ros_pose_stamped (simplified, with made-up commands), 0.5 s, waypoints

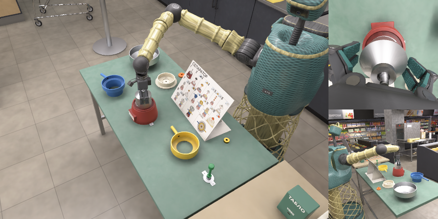R 653 -563 159, 0 0 -100, -64 -77 0, 112. Base. Camera 1439 263 1192, -54 -45 -71, -65 76 0
pose: {position: {x: 0.6531, y: -0.5628, z: 0.1592}, orientation: {x: -0.941, y: 0.338, z: -0.001, w: 0.002}}
gripper: {position: 0.1117}
base: {forward: 0.0000, left: 0.0000, turn_left: 0.000}

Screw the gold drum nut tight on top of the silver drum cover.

pose: {position: {x: 0.6529, y: -0.5616, z: 0.2010}, orientation: {x: -0.941, y: 0.338, z: -0.001, w: 0.002}}
gripper: {position: 0.1120}
